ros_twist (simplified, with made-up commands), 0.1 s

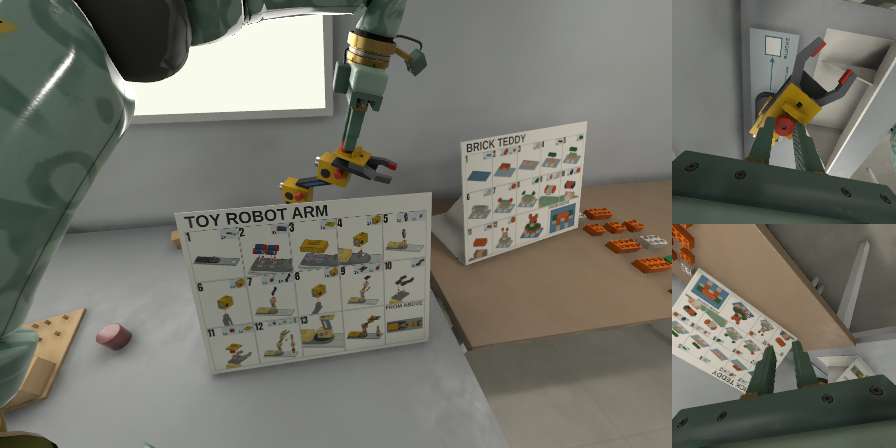R 512 -422 215, 57 40 -72, -82 18 -55, 22. L 631 135 320, -1 19 -98, -92 -37 -6, 25. Base. Head 18 42. Camera 226 26 486, 70 23 -67, 32 -95 0

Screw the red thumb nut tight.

right_twist: {linear: {x: 0.000, y: 0.000, z: 0.000}, angular: {x: 0.00, y: 0.00, z: 0.00}}
right_gripper: {position: 0.022}
left_twist: {linear: {x: 0.003, y: -0.004, z: -0.007}, angular: {x: 0.02, y: 0.39, z: -1.89}}
left_gripper: {position: 0.020}
cmd_vel: {linear: {x: 0.000, y: 0.000}, angular: {z: 0.00}}
head: {pan: 0.00, tilt: 0.00}
